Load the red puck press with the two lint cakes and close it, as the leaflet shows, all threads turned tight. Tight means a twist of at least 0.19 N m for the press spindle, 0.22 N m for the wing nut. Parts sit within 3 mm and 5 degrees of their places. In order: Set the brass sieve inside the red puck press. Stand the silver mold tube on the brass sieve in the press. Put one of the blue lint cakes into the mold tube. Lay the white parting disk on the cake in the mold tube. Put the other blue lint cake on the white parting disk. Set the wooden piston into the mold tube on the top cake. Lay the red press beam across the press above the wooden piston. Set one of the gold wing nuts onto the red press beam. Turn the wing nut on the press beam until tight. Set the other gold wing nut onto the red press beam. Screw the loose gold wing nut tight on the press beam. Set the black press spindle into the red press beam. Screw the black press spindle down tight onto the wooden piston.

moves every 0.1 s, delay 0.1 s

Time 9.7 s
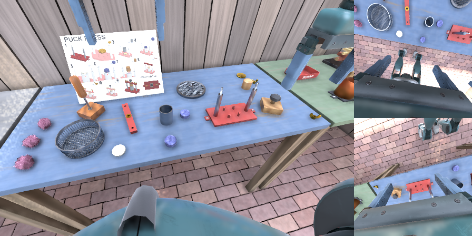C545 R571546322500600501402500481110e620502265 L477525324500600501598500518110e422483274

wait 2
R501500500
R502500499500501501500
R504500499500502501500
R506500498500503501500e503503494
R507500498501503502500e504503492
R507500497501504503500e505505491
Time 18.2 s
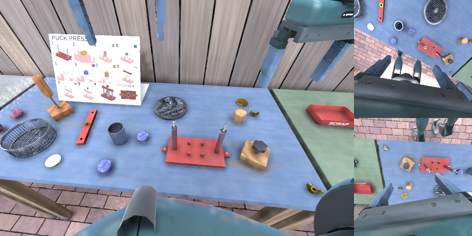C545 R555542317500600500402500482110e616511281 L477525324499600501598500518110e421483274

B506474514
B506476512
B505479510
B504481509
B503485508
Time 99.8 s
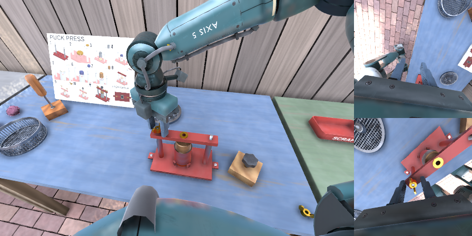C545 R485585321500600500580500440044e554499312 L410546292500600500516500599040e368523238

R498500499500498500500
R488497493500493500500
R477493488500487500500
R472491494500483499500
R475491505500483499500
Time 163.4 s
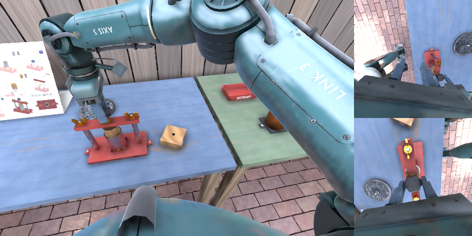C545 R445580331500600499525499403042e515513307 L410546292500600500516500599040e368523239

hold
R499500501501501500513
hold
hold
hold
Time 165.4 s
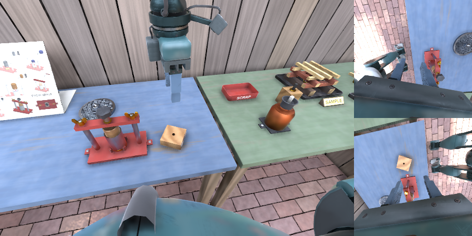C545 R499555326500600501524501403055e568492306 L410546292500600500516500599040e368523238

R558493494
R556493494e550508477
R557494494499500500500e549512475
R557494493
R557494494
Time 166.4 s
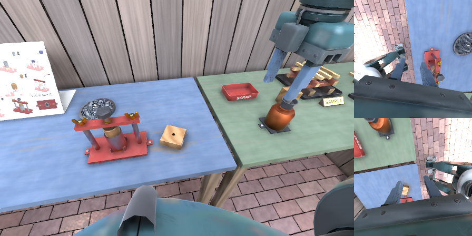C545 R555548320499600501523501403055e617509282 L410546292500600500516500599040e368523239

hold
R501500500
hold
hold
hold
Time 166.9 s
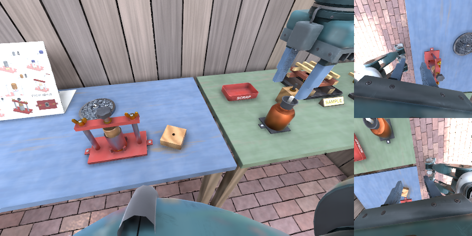C545 R559548320500600501523501403055e619512279 L410546292500600500516500599040e368523239

hold
hold
hold
hold
hold
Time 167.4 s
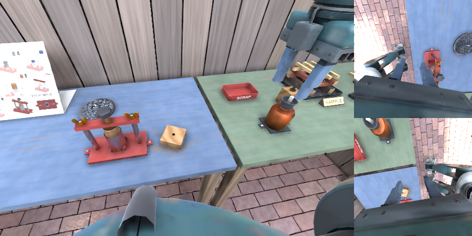C545 R558548320500600501523500403055e619512280 L410546292500600500516500599040e368523239

done
